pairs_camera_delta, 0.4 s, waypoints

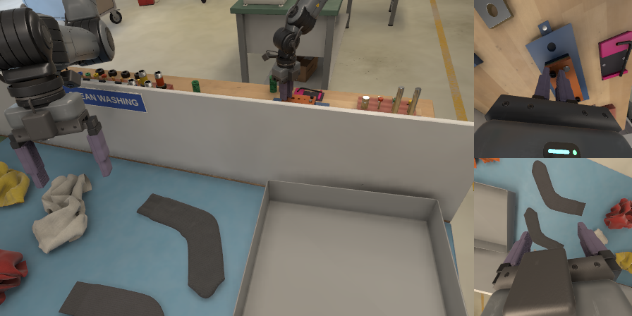R -267 23 526, 13 88 46, -98 18 -6, 94. L 183 -235 1201, 10 74 67, 80 -46 39, 16. Base. Camera 727, -9 -74 -66

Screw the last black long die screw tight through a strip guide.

R: position x=+0 y=+0 z=+0 | L: position x=+0 y=+1 z=+1 rotation rx=-0.6 ry=-4.8 rz=-4.3 grip=-16 | base forward=+0 left=+0 turn_left=+0.0
